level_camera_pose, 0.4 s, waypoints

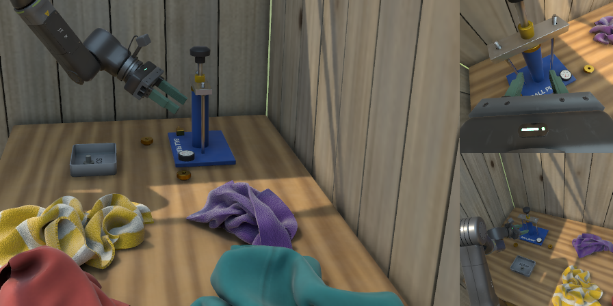R -117 457 1481, 82 54 -16, -24 6 -97, 53. Base. Camera 575, 1 37 93, 100 -2 0
R471614620582554484476506403053 B500500500

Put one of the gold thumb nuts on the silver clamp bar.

R463621623559574468433524430042
